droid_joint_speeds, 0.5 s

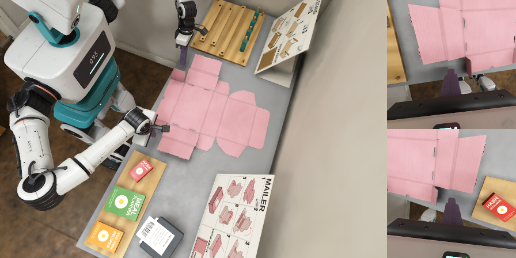R joints 109 43 -108 117 -76 68 -113, 391 -113 61, -1 21 -98, 4 -98 -21, 0. L joints 119 75 -119 120 -76 77 -136, 375 292 60, 1 -21 -98, 4 -98 21, 0. Torso joints 352. Base. Camera 629 -389 959, -9 37 -92, 94 34 5

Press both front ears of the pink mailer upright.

[-0.10, -0.05, 0.06, -0.02, -0.01, -0.16, 0.03, 0.99, -0.08, 0.01, 0.08, -0.01, 0.20, -0.19, -0.07, 1.00, 0.000, 0.000, 0.000, 0.000]
